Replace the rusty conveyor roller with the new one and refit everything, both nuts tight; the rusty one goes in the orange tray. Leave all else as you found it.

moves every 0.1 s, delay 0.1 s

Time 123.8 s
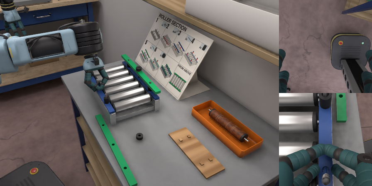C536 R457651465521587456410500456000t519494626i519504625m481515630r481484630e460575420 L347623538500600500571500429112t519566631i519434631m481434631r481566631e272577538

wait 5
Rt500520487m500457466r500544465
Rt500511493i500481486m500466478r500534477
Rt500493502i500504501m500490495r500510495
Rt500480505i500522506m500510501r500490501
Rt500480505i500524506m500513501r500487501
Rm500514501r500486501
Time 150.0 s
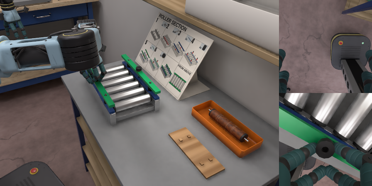C536 R452640464500600500580500440018t519483631i519517631m481505627r481495626e462570390 L347623537500600500571500429112t519566631i519434631m481434631r481566631e272577538

R499500501500512500500
hold
hold
hold
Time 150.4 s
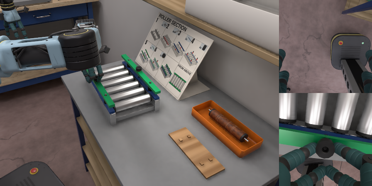C536 R451640465500600500560500420018t519483631i519517631m481505627r481495626e462570391 L347623538500600500571500429112t519566631i519434631m481434631r481566631e272577538

R501500500500497500500t500511496i500483493m500491495r500509495e500497501
R501500499500492500500t500499500i500499500m500499500r500499500e500498500
R504500497500471500500t500498500i500502500m500502500r500498500
R507499494500449500500t500496500i500504500m500504500r500496500e499499495
R509499494500431500500t500492500i500508500m500512502r500489502
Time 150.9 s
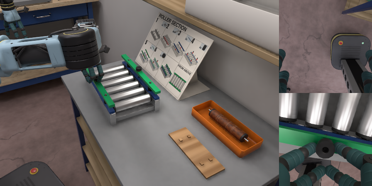C536 R452640465500600500567500425022t518481631i519519631m481507627r481493627e462569391 L347623538500600500571500429112t519566631i519434631m481434631r481566631e272577538

R511498494500423500500t500492500i500508500m500514503r500486503
R511498496500421500500t500496500i500504500m500513503r500487503
R512499499500420500500t500500499m500509502r500491502e500501500
R512499503500421500500t500502500i500499500e501501502
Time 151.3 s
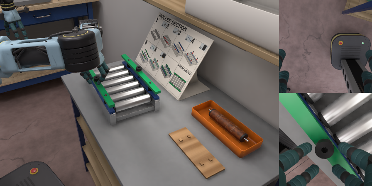C536 R455640464500600500599500485037t519473631i519526631m481518629r481482629e462570389 L348623538500600500571500429112t519566631i519434631m481434631r481566631e272577538

R510500506500421500500t500501500m500504501r500497501e501499507
R509499508500421500500r500498501e501499509
R506500509500420499500
R504499511500420499500
